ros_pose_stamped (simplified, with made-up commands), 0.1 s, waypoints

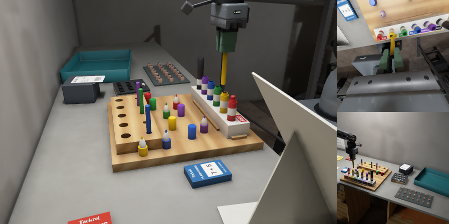R 356 -115 244, 1 -1 -100, 6 -100 1, 11. Base. Camera 610 550 386, -14 -90 -42, -99 16 -2
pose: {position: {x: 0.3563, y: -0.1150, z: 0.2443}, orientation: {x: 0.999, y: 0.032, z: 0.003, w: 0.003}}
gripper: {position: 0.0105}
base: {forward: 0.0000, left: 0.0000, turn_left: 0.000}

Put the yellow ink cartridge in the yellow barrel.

pose: {position: {x: 0.3525, y: -0.1114, z: 0.2364}, orientation: {x: 0.999, y: 0.035, z: 0.000, w: 0.001}}
gripper: {position: 0.0000}
base: {forward: 0.0003, left: 0.0000, turn_left: -0.001}
